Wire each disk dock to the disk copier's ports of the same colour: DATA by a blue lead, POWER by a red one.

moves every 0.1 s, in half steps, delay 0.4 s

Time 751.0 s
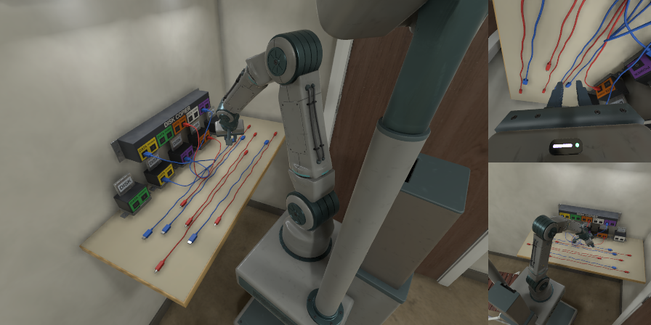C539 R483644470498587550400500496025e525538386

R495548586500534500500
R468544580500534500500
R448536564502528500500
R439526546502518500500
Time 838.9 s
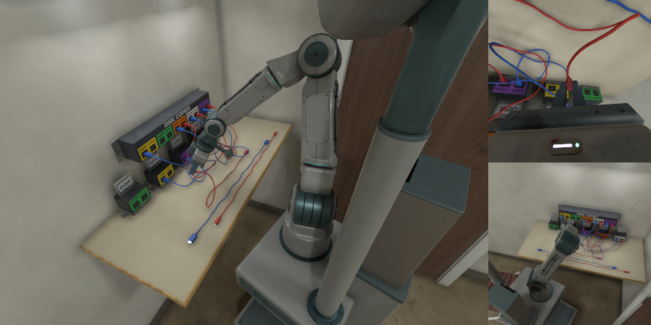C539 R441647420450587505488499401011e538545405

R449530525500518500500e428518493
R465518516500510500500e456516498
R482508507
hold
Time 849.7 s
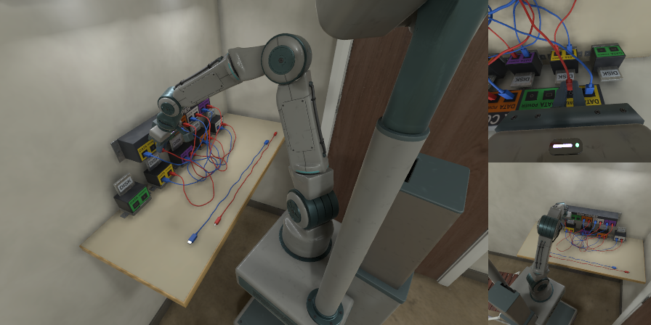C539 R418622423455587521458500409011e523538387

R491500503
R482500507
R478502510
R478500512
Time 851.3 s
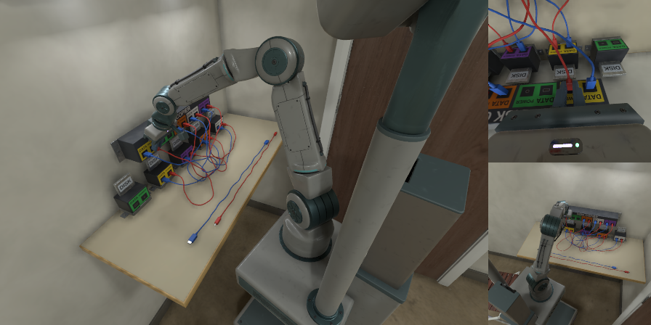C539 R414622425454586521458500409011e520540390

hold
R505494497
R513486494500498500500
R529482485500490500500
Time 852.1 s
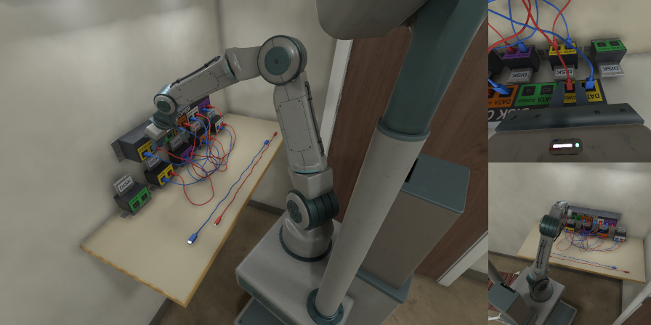C539 R417620423453586519461500408020e523539387

R553520453500460500500e543494487
R550526450500460498500e540498501
R546530449500460498500e536502513
R538532444498460500503e534506524
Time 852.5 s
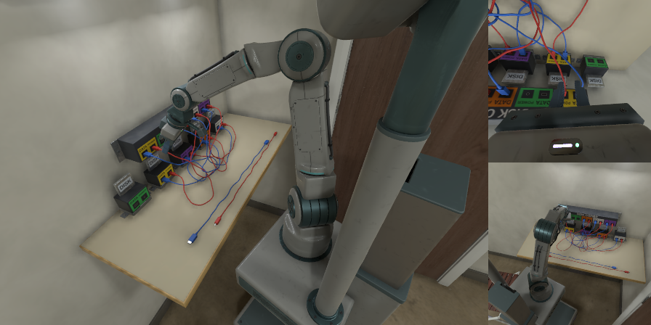C539 R429620415450586507486500401020e534535381

R533534441498460500500e530510536
R529536440500460500500e525514545
R525538439500462500500
R523538439500462500500
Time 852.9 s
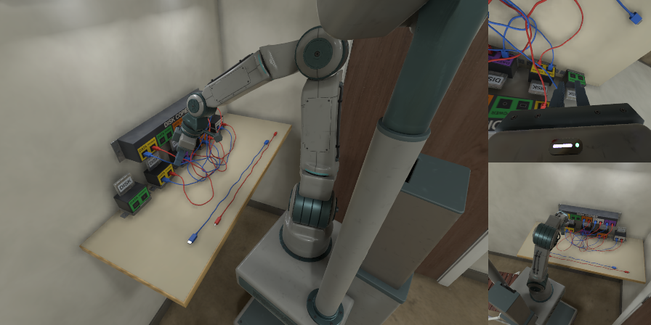C539 R439627403451587492516500401023e543535383

R521540439500460500500
R521540439500460500500
R521540441498462500500
R521542441498462498500
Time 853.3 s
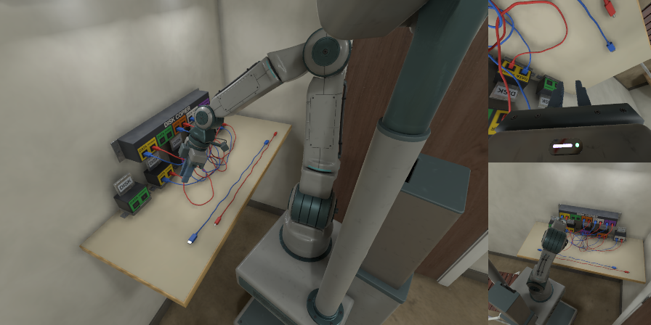C539 R445635390455587478544500410023e547539393

R519544440500462498500
R514546442500462500503
R510546443500462500500
R506548452500466500500
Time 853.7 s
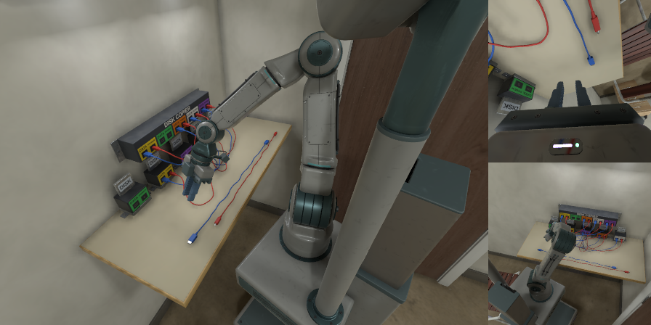C539 R450644377464587465569500427023e544543403

R501550462500476500500
R500540476500486500503
R500522490500494500503
hold
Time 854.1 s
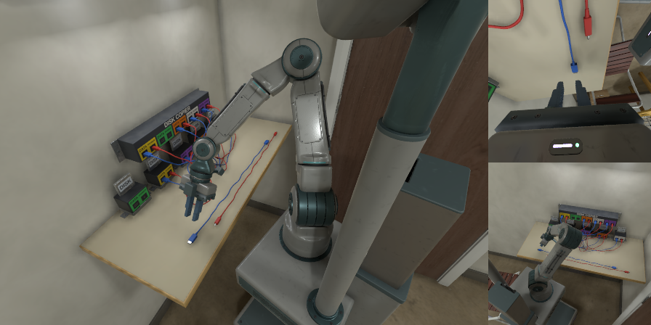C539 R452654365475587457586500449023e533549412

hold
R500500500
hold
hold
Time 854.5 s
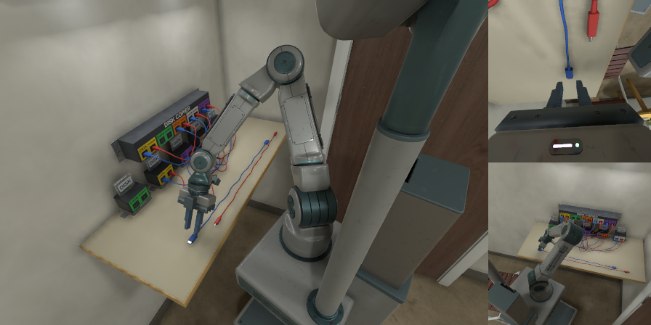C539 R452660362478587455589500455026e527552414

R499522496
R495542493500498500500
R495540493
R497528495
R500518498
R500512500
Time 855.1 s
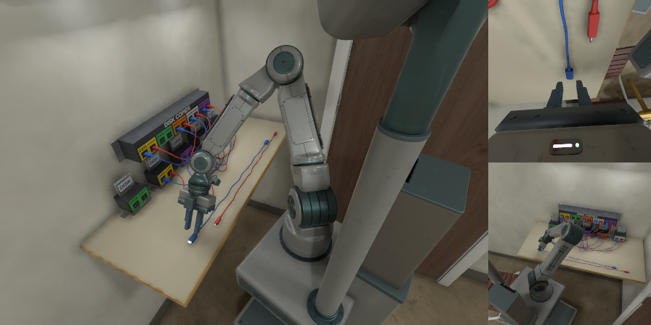C539 R452663361478587455589500455026e523554416

R500506500
hold
R500504500500500500474
hold
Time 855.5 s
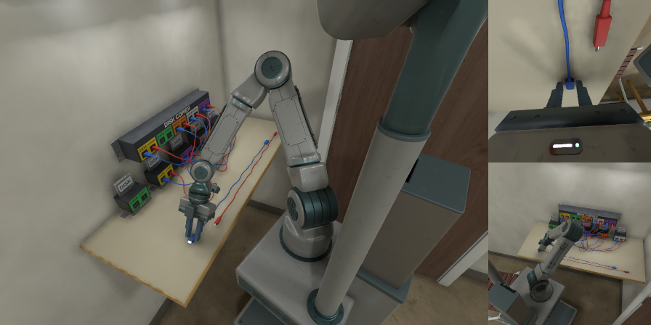C539 R451669360478587455590500456026e519556417

hold
hold
hold
hold
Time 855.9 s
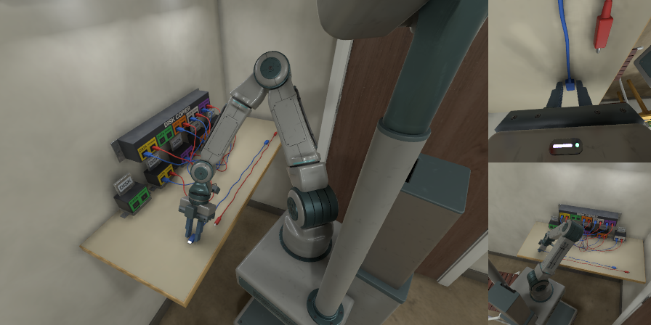C539 R451669360478586455590500456016e519556417

R498494502502502500500
R496484501502504500500
R491470503500514500500
R486460508500524500500
R479460513500530500500
R471466515498534500500
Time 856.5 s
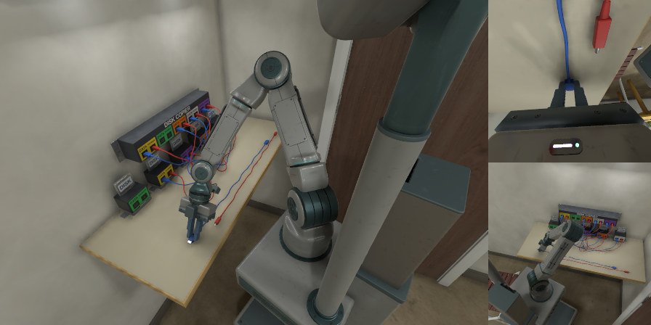C539 R451668360477587456589500455016e520555415

R464474520498536500500
R464478522500536500500
R462482522500536500500
R459486523500536500500
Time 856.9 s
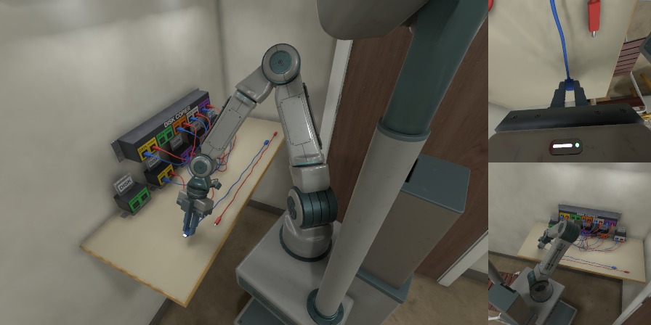C539 R447660362470587461579500439016e525548408

R459490525500536500500
R459494525502538500500
R459496525502538500500
R459498525500536500500
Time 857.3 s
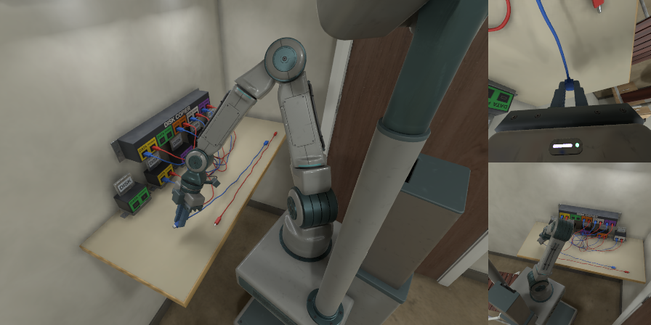C539 R439656367460587470560499420016e524543399

R459500527500536500500
R459504525502536500500
R459506523502536500500
R461508524500536500500
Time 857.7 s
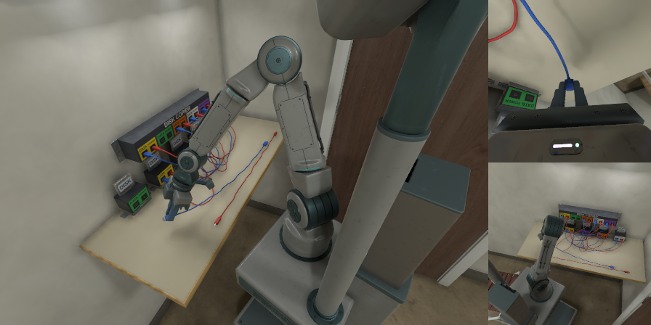C539 R430654372453587483535500406016e518541389

R461510526500536500500
R459512525502536500500
R459514523502538500500
R462514522502538500500
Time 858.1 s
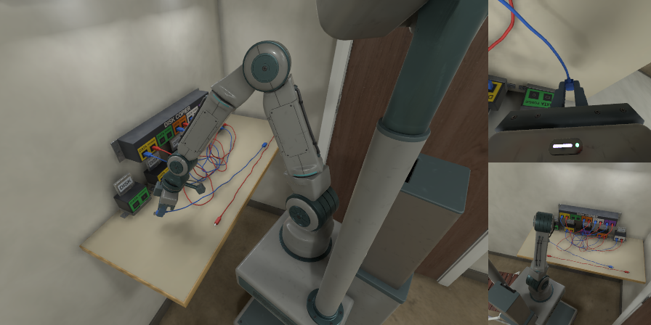C539 R421655378450587496508500400016e509541378

R464514522502536500500
R464514522500532500500
R464514520500524500500
R468510519502516500500
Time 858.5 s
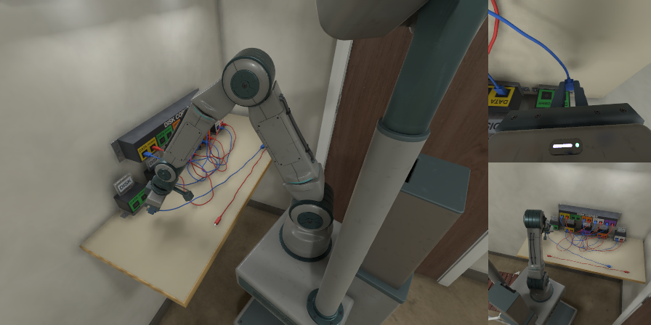C539 R412658383451587510480500402016e498544364

R482506511
R493502505
R498500502
hold
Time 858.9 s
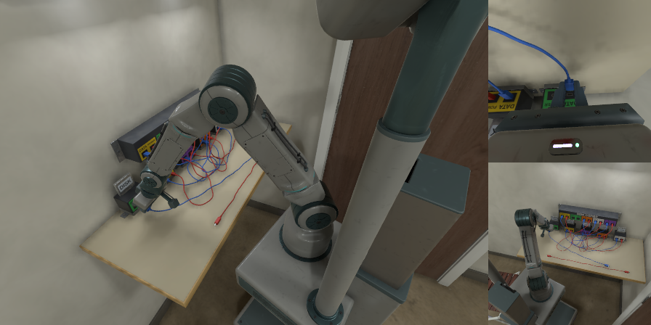C539 R404661387454587520460500409016e489549355

hold
hold
hold
R500500502
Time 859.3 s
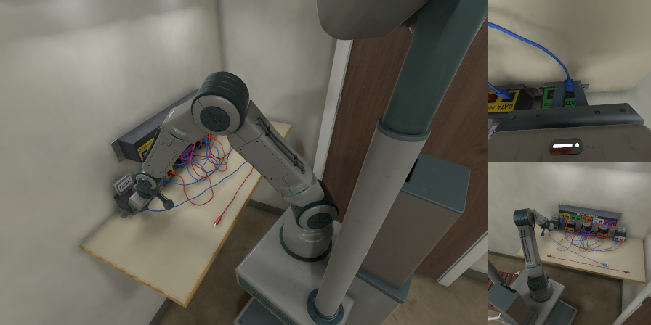C539 R402661388454586521458500409016e488550355

R495498503
R489498504
R487500506
R489500506
R486498508
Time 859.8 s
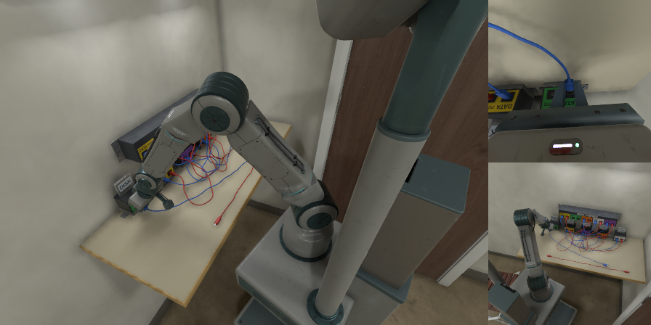C539 R401661389454586521458500409016e488550355

R482500507
R480500509
R478500510500500502500
R476502512
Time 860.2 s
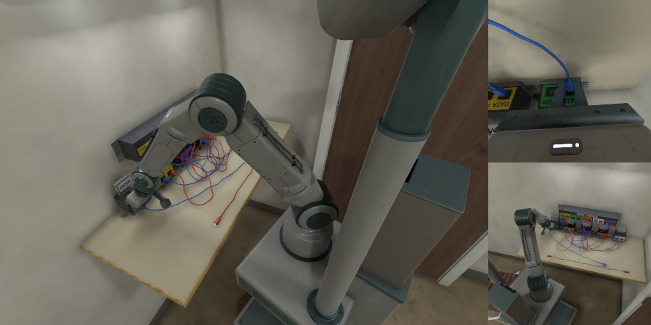C539 R399661390455586521458500409016e486551356

R478502510
R493502503
R500502500
R502500498
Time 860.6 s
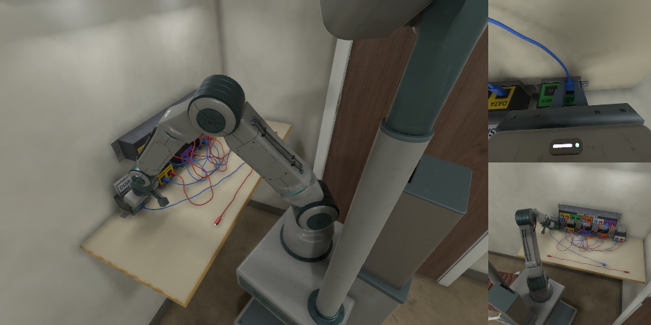C539 R397661390456587520458500409016e485552358

hold
R502500500
hold
R502500500500500500510
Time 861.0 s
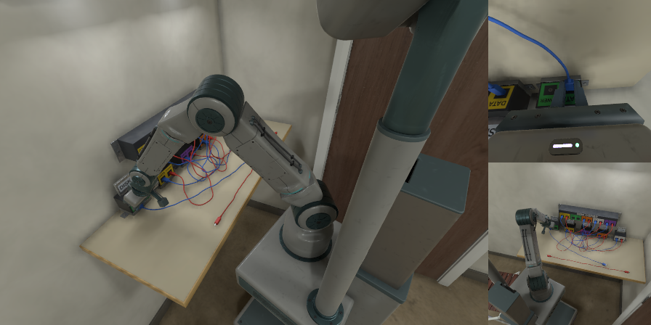C539 R397661390455587521458500409016e485551357

R502500500500500500509
hold
R500500500
R502498500
R509490497
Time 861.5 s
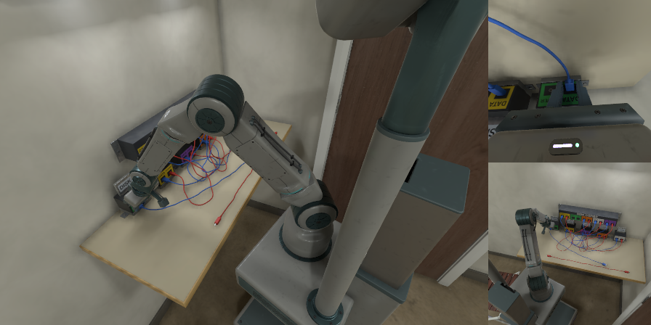C539 R398661390455587521458500409025e485551357

R522478492500504500500
R546462484500514500500
R571450478500522500500
R587446481502530500500
R596448487502534500500
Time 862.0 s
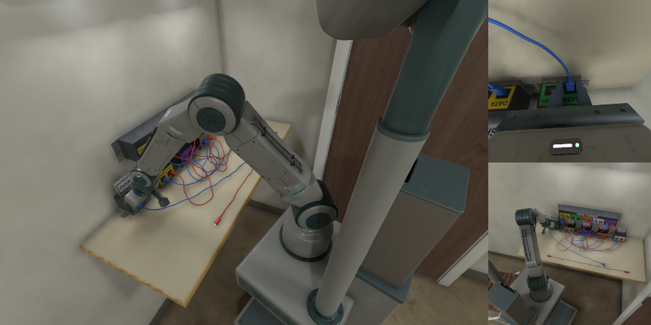C539 R399660390455586521458500409025e488549356

R598454495500534498500
R599460505500534498500
R598466519500534500500e577476487
R598472532500534500500e573480501
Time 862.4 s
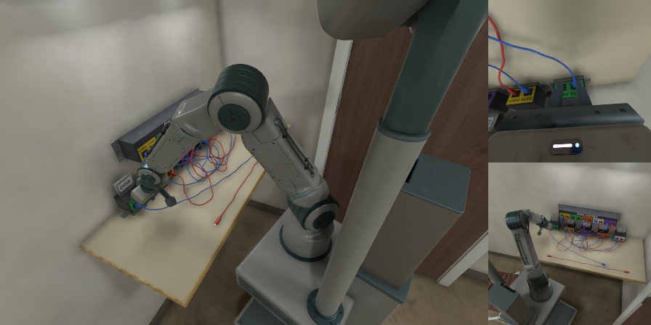C539 R415649386459586529442500419025e504542342

R595480549500536498500e560486505
R591486561502536498500e546492502
R585492572502536500500e529494499
R581498581500536500500
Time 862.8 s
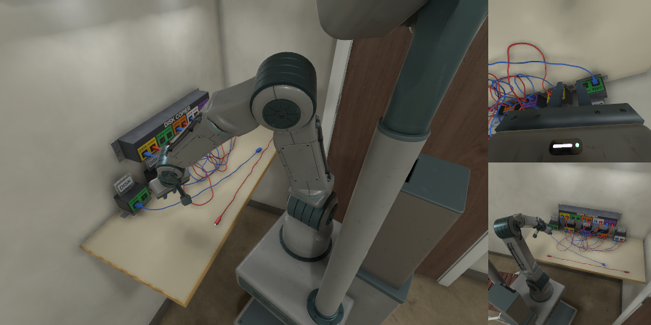C539 R436641388467586538424499435025e521536339

R574504588500536498500
R567508591500534498500
R565510591502534500500
R563512592502534500500
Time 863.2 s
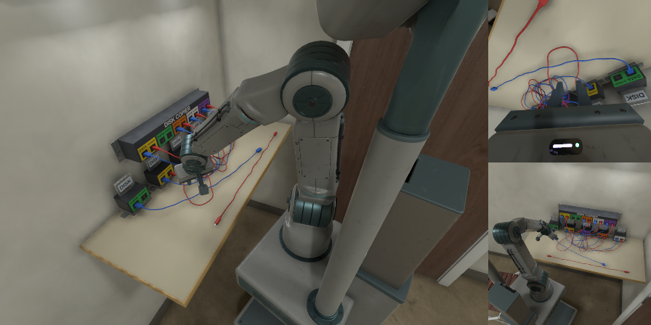C539 R455639402478587545409499458025e528535340

R561514590500534498500
R559516590500534498500
R562518588500534500500
R564518588500534500500
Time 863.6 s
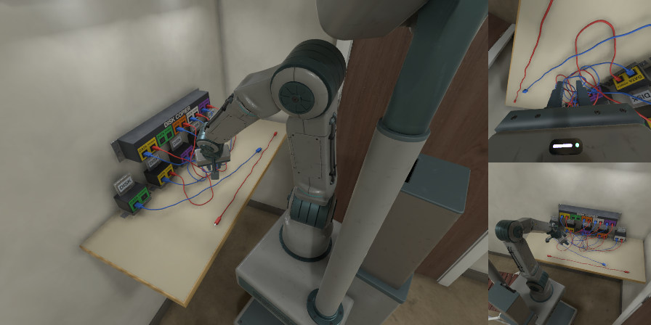C539 R470641422491587549402500483025e522536344

R565518591500534500500
R565518591500534500500
R565518589502534500500
R565520589502534500500
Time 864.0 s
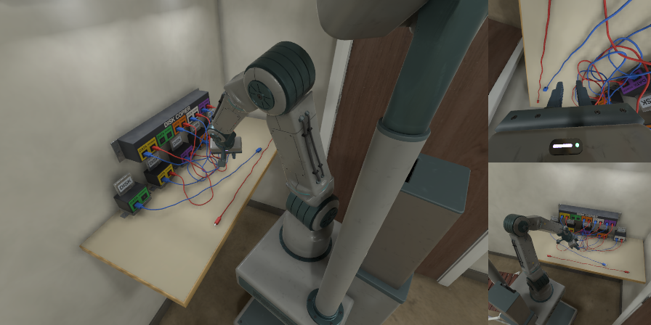C539 R483644441504587549400500508025e510538354

R564526588500534500500
R560532588500534500500
R550540572500528500500
R537544553500520500500
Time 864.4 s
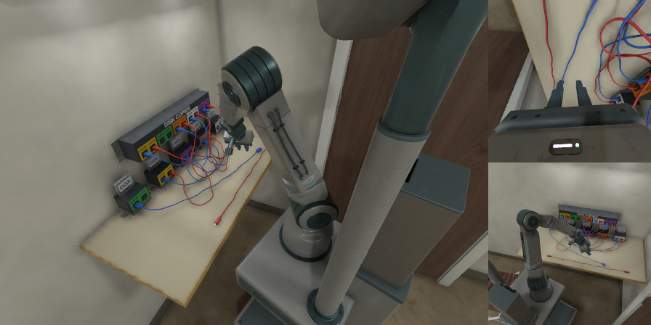C539 R497649461517587547406500533025e499543369

R521532530502512500500
R508516512
R502504500
hold
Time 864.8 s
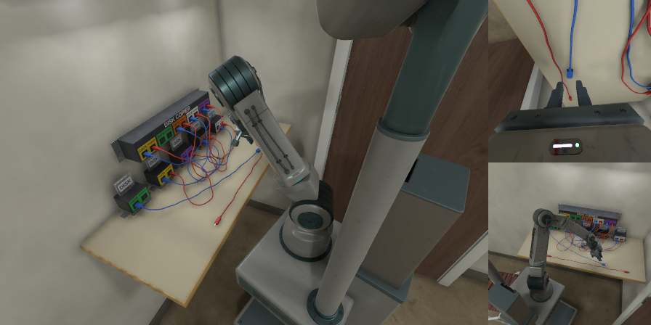C539 R508656478527587542416500554025e491553386

hold
R500500500
hold
hold
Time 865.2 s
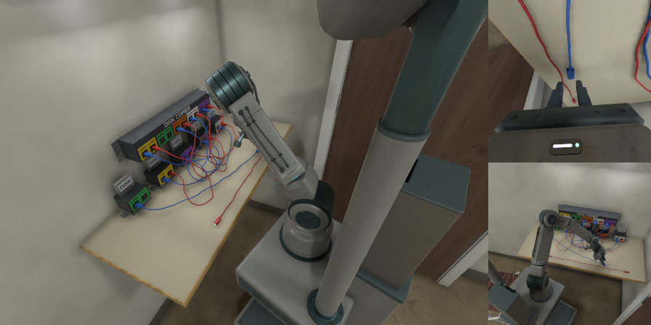C539 R510660481528586541418500557025e490554389

R499522504500504500500
R497540508500506500500
R499540508
R501526504
R502518500
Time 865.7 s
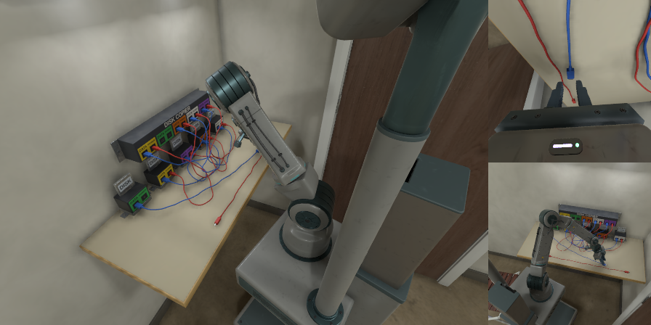C539 R510662481529586541418500558025e489555390

R500512500
R500506500
hold
hold
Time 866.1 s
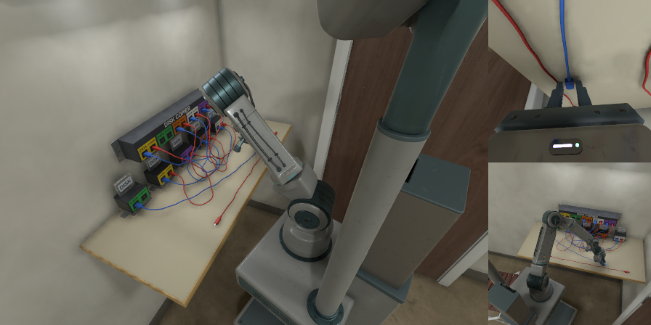C539 R510668482529586541419500559025e486559393

R500504500498500500475
hold
hold
hold
hold
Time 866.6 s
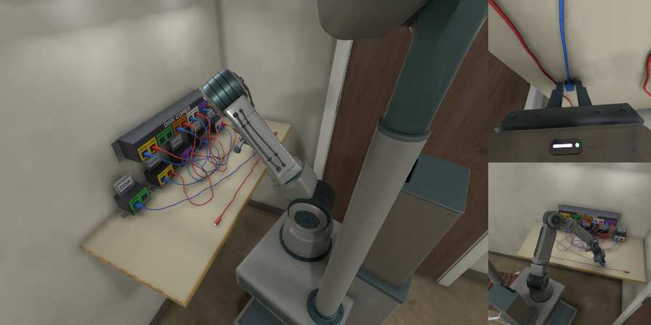C539 R510669482529586541419500559025e486560394

hold
R500492498
R499478496500496500500
R492454490500486500500
R483438481500474500500
R471434468500468500500
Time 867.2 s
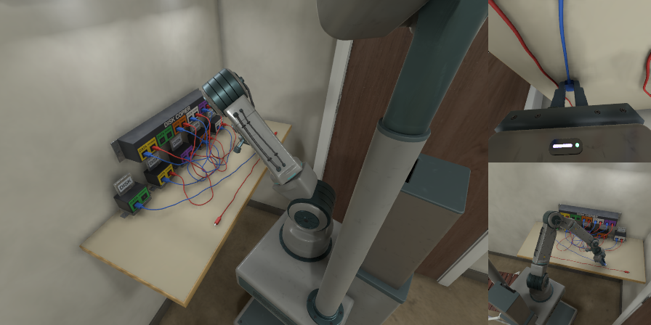C539 R510668482529587540419500559016e486559393

R462438463500464500500
R455444457500462500500
R451450455500462500500
R446456452500462500500
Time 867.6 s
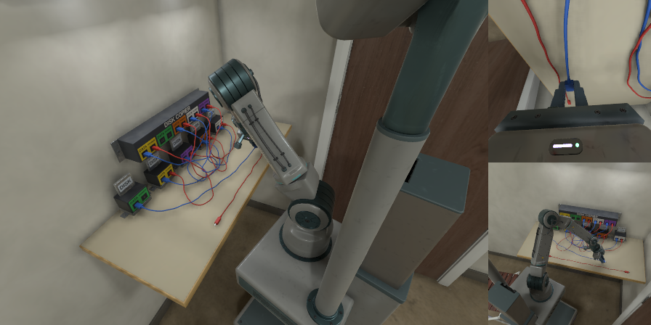C539 R506656478522587545410500544016e494550384

R442460451500462500500
R440464451500462500500
R439466453500462500500
R438468450498462500500
